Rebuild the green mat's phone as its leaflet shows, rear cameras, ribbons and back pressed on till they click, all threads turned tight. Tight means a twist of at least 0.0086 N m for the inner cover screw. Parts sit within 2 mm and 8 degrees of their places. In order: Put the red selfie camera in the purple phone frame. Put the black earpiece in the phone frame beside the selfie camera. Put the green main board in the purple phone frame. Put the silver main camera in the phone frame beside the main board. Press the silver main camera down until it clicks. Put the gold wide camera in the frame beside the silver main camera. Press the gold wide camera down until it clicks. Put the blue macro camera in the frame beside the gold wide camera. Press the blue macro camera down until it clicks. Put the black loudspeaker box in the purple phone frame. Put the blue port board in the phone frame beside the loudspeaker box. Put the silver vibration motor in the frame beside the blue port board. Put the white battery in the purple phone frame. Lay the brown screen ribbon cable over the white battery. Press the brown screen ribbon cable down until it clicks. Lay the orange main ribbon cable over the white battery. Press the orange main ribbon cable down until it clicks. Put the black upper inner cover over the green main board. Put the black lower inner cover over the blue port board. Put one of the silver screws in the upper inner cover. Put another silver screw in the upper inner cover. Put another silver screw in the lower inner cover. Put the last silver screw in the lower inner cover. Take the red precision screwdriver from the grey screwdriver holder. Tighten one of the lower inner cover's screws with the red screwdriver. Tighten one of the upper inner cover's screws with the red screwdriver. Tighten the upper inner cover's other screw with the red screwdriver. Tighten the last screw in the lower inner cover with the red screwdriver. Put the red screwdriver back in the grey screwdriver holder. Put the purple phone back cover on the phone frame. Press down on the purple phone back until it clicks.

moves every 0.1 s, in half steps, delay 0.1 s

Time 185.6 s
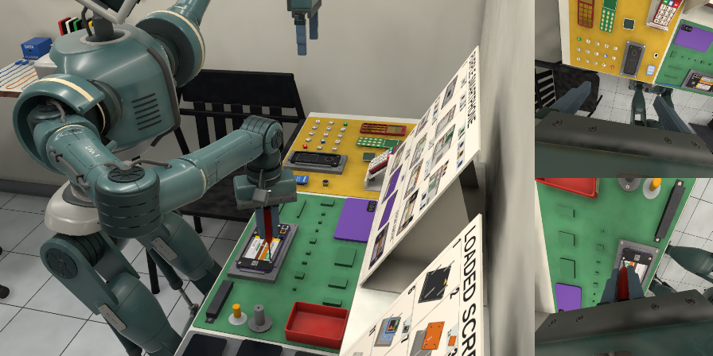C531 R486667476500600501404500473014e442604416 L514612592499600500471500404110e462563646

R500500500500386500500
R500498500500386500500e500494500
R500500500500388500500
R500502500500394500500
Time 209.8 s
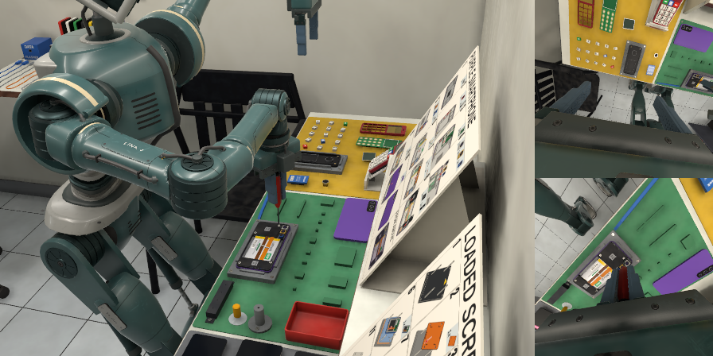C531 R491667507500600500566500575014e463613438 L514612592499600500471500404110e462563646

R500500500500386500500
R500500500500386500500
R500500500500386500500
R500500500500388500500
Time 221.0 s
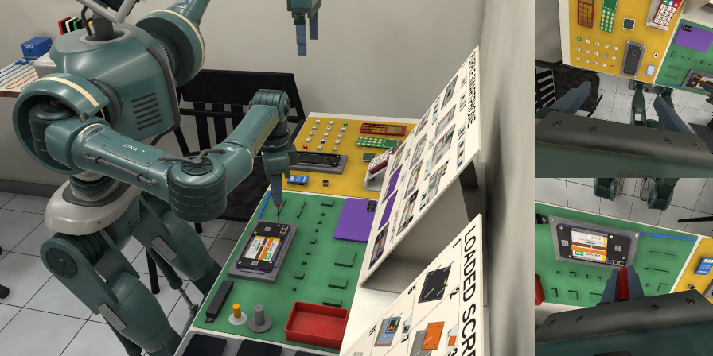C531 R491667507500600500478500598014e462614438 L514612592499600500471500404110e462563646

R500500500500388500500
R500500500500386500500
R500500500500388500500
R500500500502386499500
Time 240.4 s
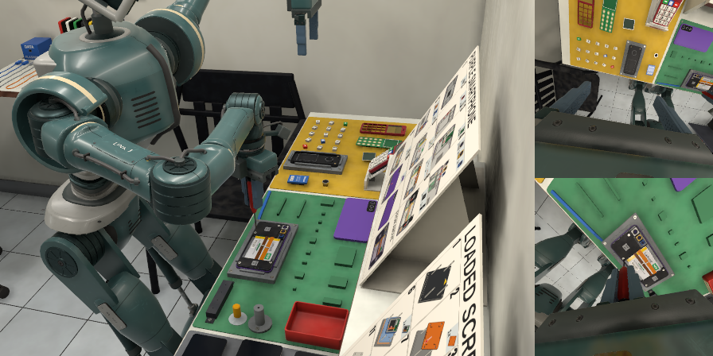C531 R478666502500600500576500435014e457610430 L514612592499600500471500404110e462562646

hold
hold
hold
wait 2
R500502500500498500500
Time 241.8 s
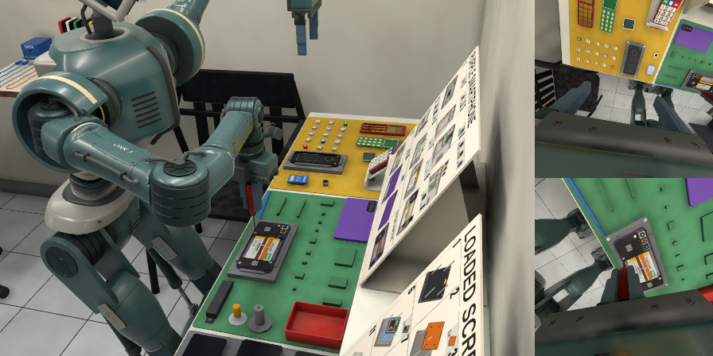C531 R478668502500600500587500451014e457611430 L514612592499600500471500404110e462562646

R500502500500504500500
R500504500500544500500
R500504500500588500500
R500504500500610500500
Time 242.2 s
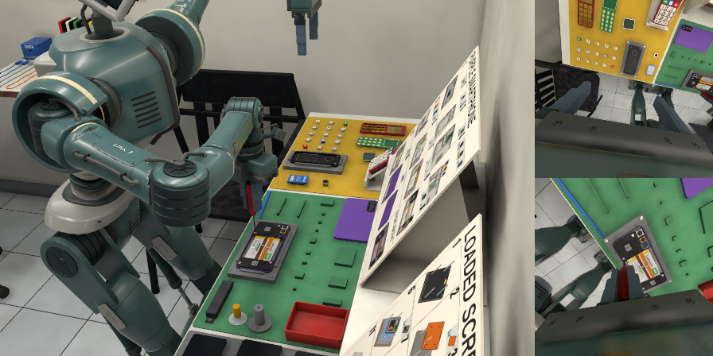C531 R478668502500600500576500435014e457611430 L514612592499600500471500404110e462562646

R500502500500614500500
R500502500501614502500e499504498
R500502500501614502500
R500502500500612500500
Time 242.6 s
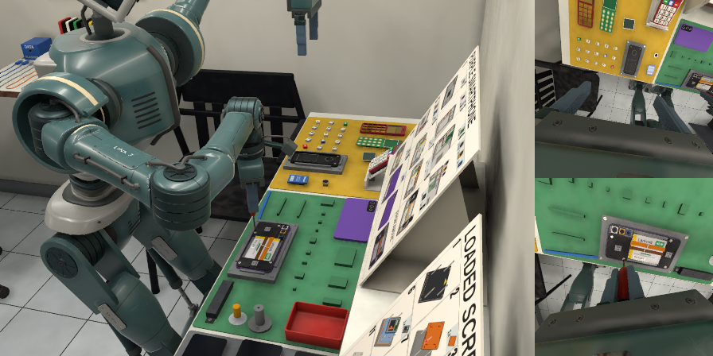C531 R478668502500600500504500400014e457613430 L514612592499600500471500404110e462562646

R500502500500614500500
R500502500500614500500
R500502500500614500500
R500502500500614500500
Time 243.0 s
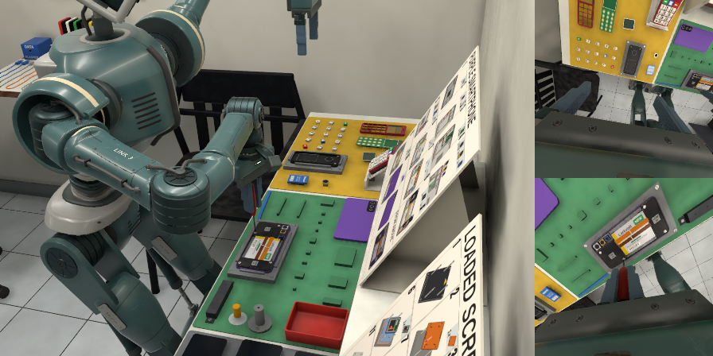C531 R478668502500600500429500430014e457614430 L514612592499600500471500404110e462563646

R500502500500614500500
R500502500500614500500
R500502500500614500500
R500502500500614500500
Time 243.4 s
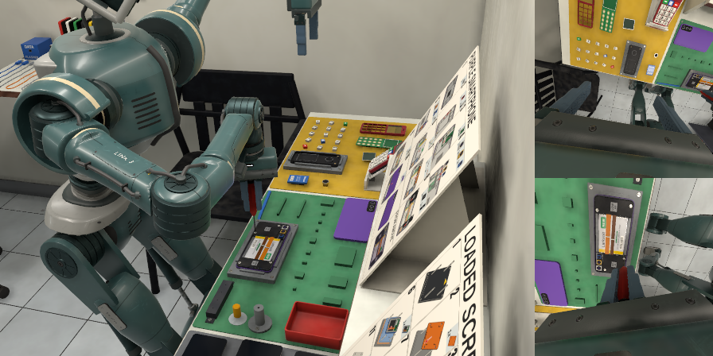C531 R478668502500600500400500505014e457617431 L514612592499600500471500404110e462563646

R500502500500614500500
R500502500500614500500
R500502500500614500500
R500502500500614500500
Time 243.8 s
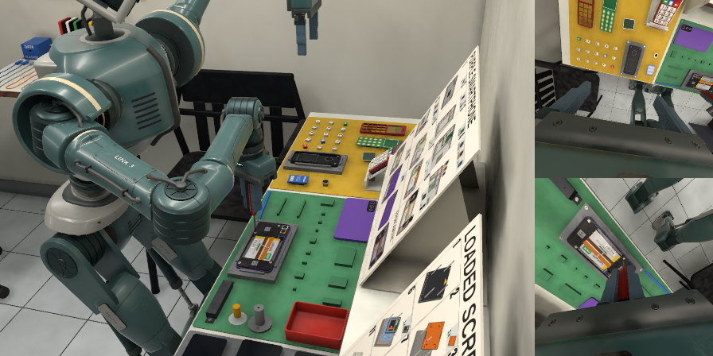C531 R478668502500600500436500577014e456619431 L514612592499600500471500404110e462563646

R500502500500614500500e498508501
R500502500500612500500
R500502500501612502500
R500502500501612502500
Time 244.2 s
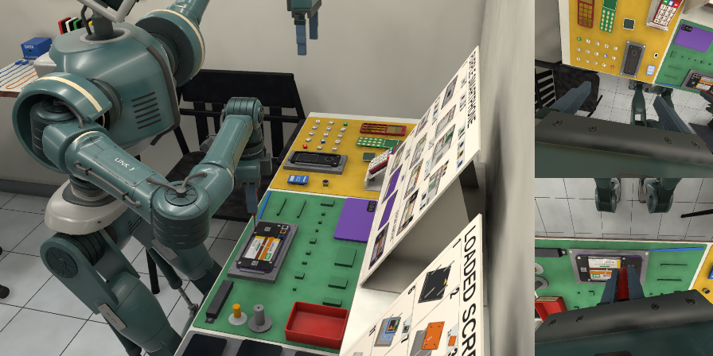C531 R478668502500600500514500599014e456621431 L514612592499600500471500404110e462562646

R500502500500614500500
R500502500500612500500
R500502500500612500500
R500502500501612502500
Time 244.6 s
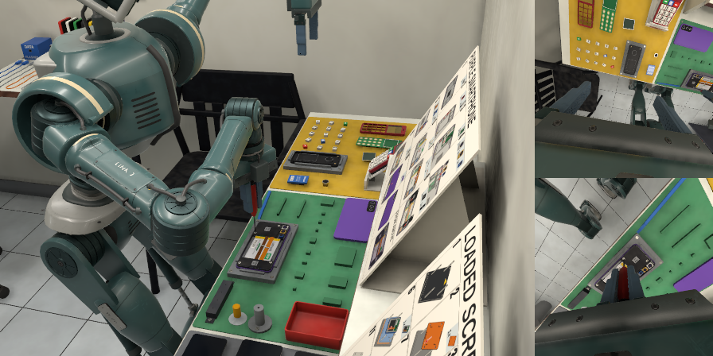C531 R478668502500600500583500556014e455625432 L514612592499600500471500404110e462562646

R500502500499606503500
R500502500498566501500
R500502500500524500500
R500502500
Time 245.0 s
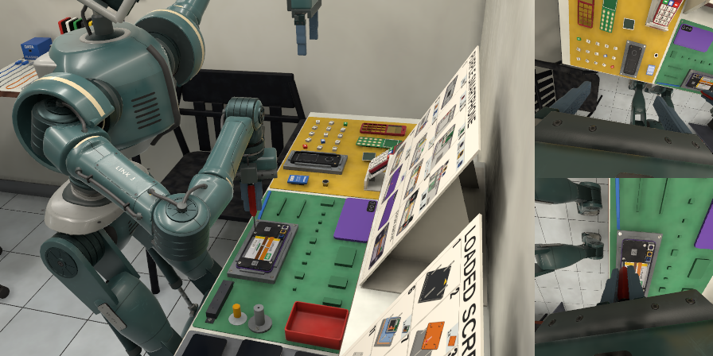C531 R478668502500600500600500499014e455628433 L514612592499600500471500404110e462562646

hold
hold
R500496500
R500492500500492500500
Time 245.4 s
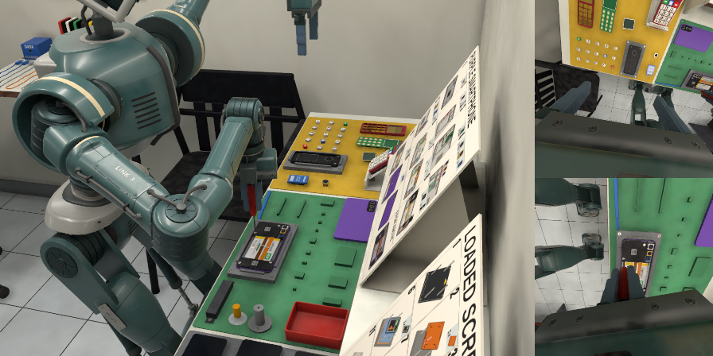C531 R478668502500600500600500498014e455628432 L514612592499600500471500404110e462562646

R500492500500452500500
R499496503500410500500
R500500500500390500500
R500500500502386499500
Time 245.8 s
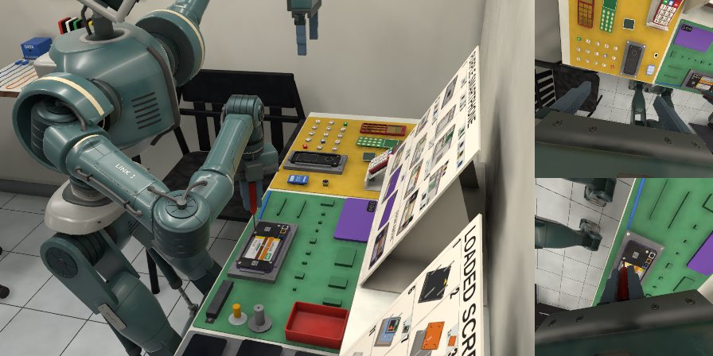C531 R478667502500600500591500541014e455626432 L514612592499600500471500404110e462562646

R500500500502388499500
R500500500499386498500
R500500500499388498500
R500500500502386499500
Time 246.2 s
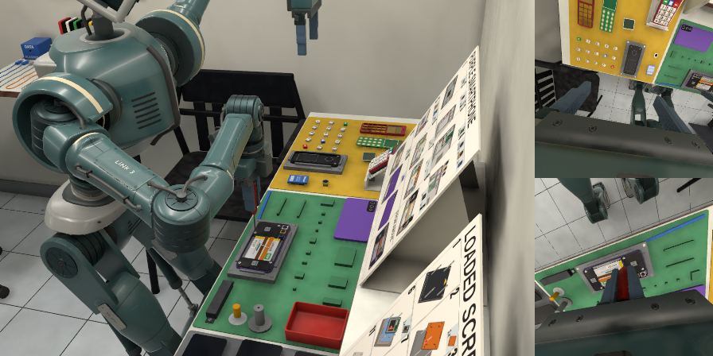C531 R478667502500600500531500595014e456623432 L514612592499600500471500404110e462562646

R500500500502386499500
R500500500500386500500
R500500500500386500500
R500498500500386500500
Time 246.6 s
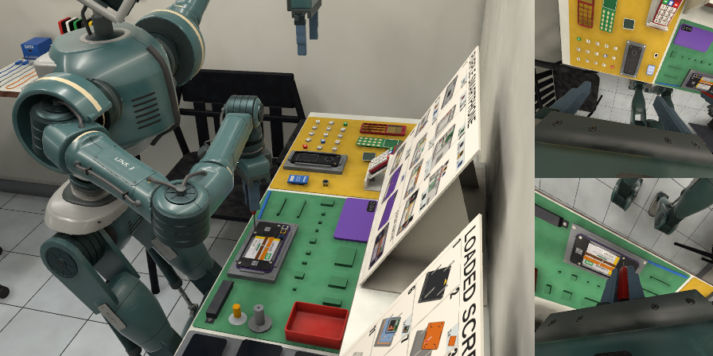C531 R478667502500600500451500587014e456621431 L514612592499600500471500404110e462562646

R500500500500386500500
R500500500502386499500e502482499
R502500499502386499500
R502500499500386500500
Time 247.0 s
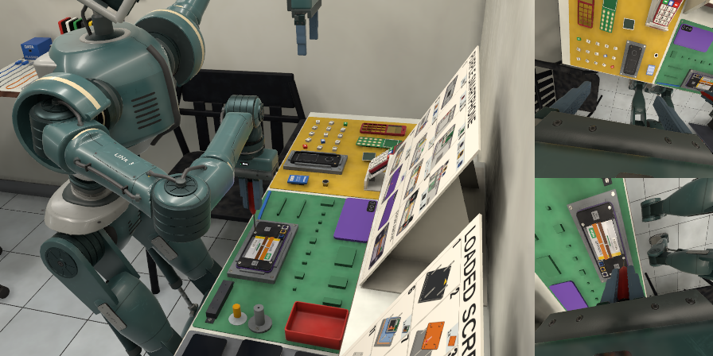C531 R478667502500600500402500521014e456618431 L514612592499600500471500404110e462562646

R500500500500386500500
R500498500500386500500
R499500498500388500500
R500500500500386500500
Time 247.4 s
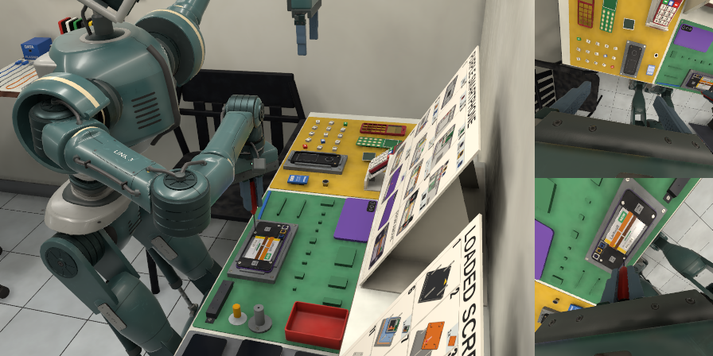C531 R478667502500600500419500442014e457615430 L514612592499600500471500404110e462562646

R500500500502386499500
R500500500502386499500
R500500500500386500500
R500500500499394498500
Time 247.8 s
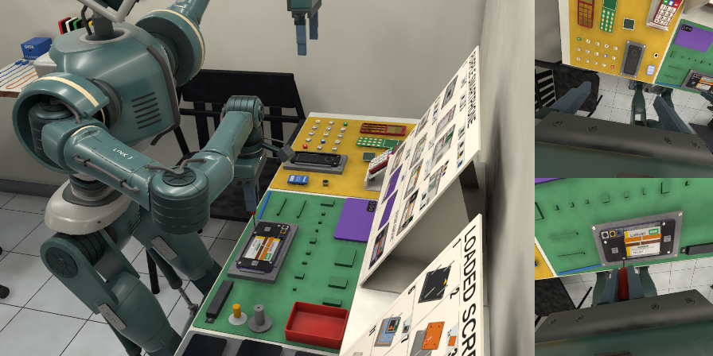C531 R478667502500600501488501401014e457614430 L514612592499600500471500404110e462562646

R500506500500432500500
R500510500500482500500
R500508500500542500500
R500502500500588500500
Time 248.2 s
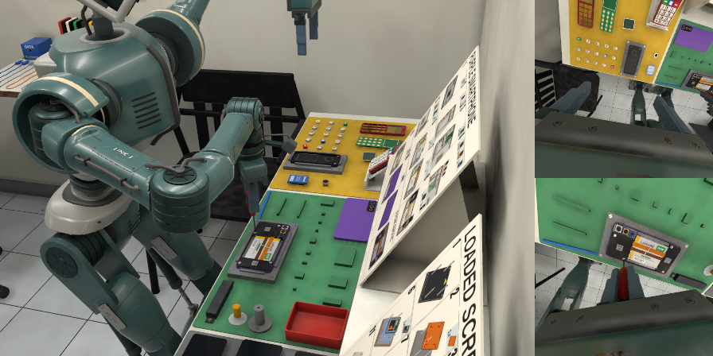C531 R478668502500600500523500403014e457614430 L514612592499600500471500404110e462562646

R500502500500610500500
R500502500500614500500
R500502500500614500500e500502500
R500502500500616500500
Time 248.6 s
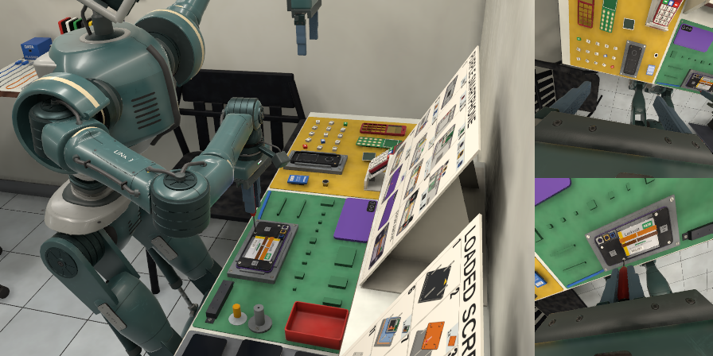C531 R478668502500600500448500415014e457616430 L514612592499600500471500404110e462562646

R500502500500614500500
R500502500500614500500
R500502500500614500500
R500502500500614500500
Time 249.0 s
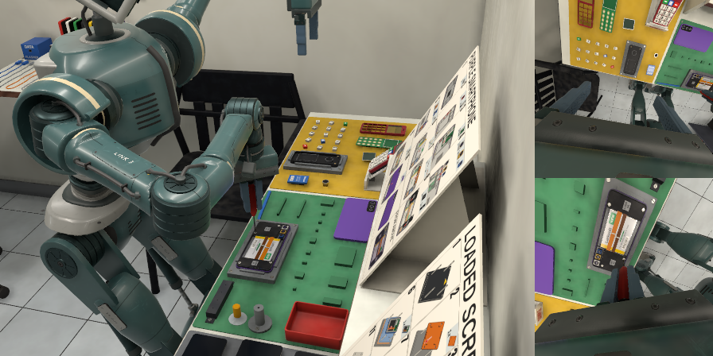C531 R478668502500600500402500482014e457617430 L514612592499600500471500404110e462563646

R500502500500614500500
R500502500500614500500
R500502500500614500500
R500502500501614502500
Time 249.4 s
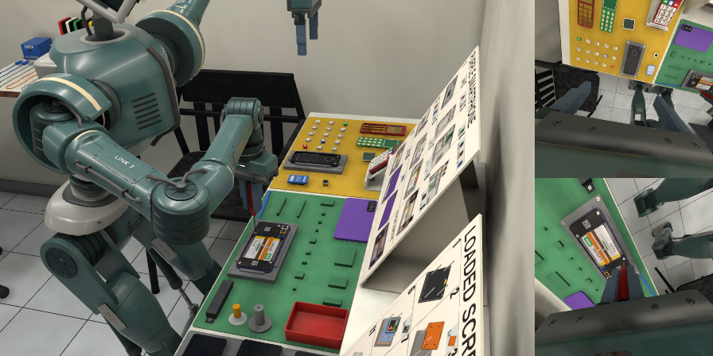C531 R478668502500600500421500561014e456619431 L514612592499600500471500404110e462563646

R500502500501614502500
R500502500500614500500
R500502500498616501500
R500502500498614501500
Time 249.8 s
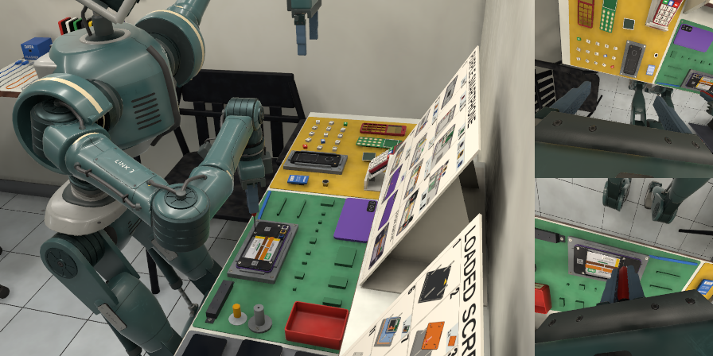C531 R478668502500600500492500600014e456623431 L514612592499600500471500404110e462563646

R500502500500614500500
R500502500500612500500e497506499
R500502500500614500500e501488497
R500502500500614500500
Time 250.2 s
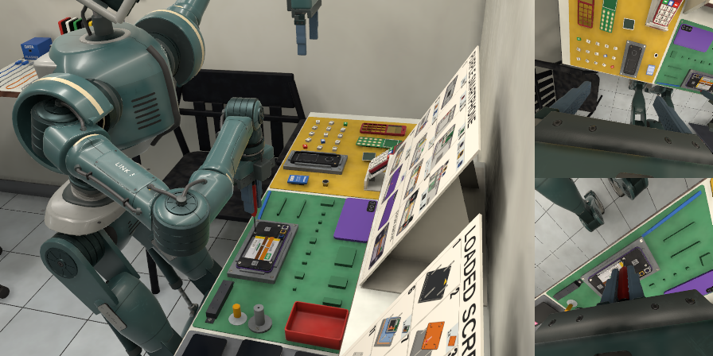C531 R478668502500600500569500572014e455625432 L514612592499600500471500404110e462563646

R500502500500614500500
R500500500501604502500
R500496500501568502500
R500492500500518500500
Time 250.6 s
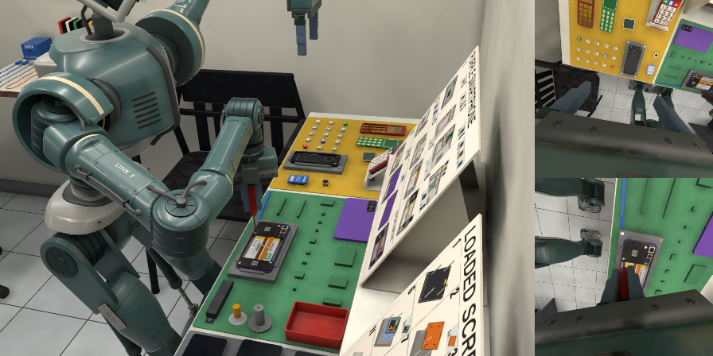C531 R478668502500600500600500503014e455626432 L514612592499600500471500404110e462562646

R500492500500458500500
R501496502500410500500e505480497
R500500500500390500500
R500500500500386500500
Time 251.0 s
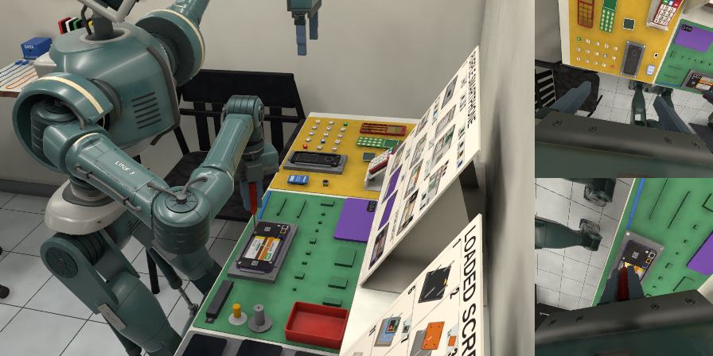C531 R478667502500600500591500541014e455624432 L514612592499600500471500404110e462562646

R500500500502388499500
R500500500502388499500
R500500500501386497500
R500498500499386498500
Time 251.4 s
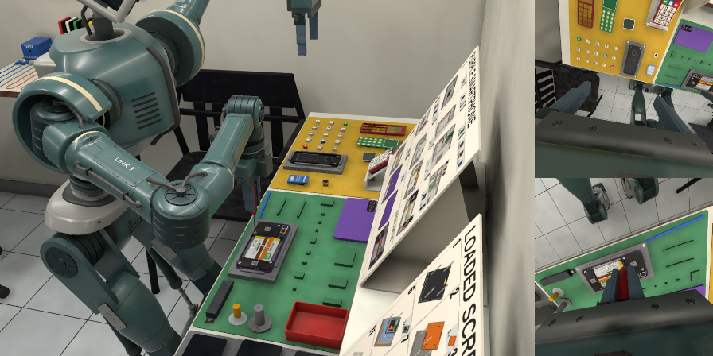C531 R478667502500600500531500595014e456621431 L514612592499600500471500404110e462562646

R500498500500388500500
R500500500500386500500
R500500500502386499500
R500500500502386499500
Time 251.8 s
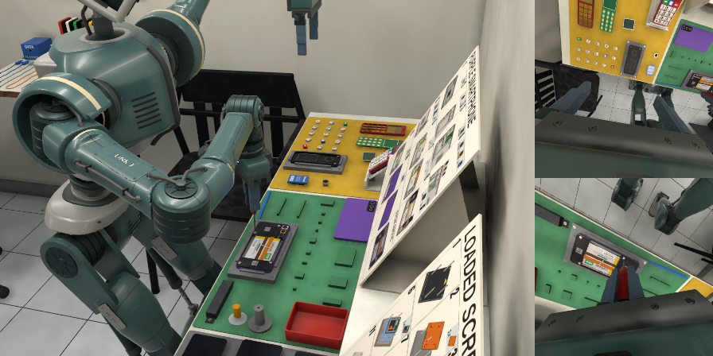C531 R478667502500600500450500587014e456619431 L514612592499600500471500404110e462562646

R500500500500386500500
R500500500500388500500
R500500500500386500500
R500500500500386500500
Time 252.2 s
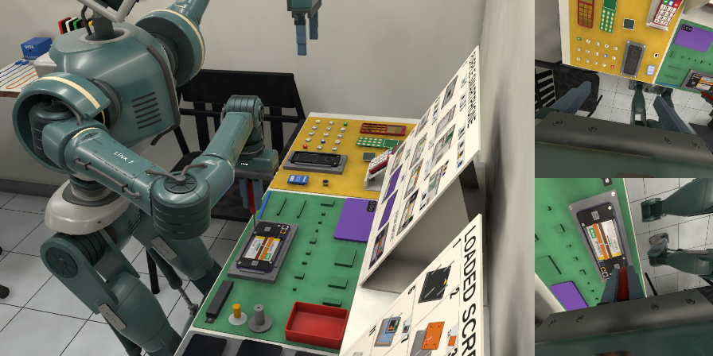C531 R478667502500600500402500521014e457617431 L514612592499600500471500404110e462562646

R500500500500386500500
R500500500500386500500
R500500500502386499500e500482496
R500500500502386499500
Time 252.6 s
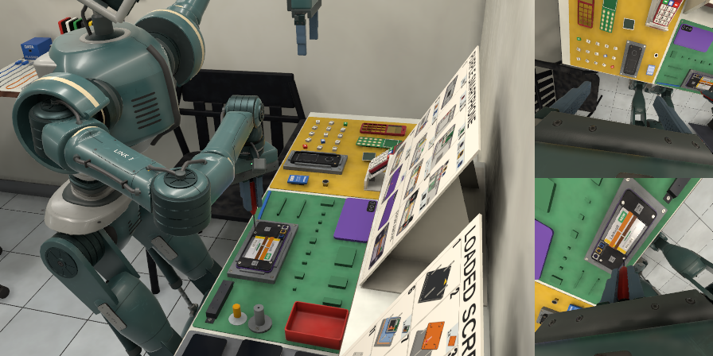C531 R478667502500600500419500442014e457615431 L514612592499600500471500404110e462562646

R500500500500386500500
R500500500500388500500
R500498500500386500500
R500500500500394500500
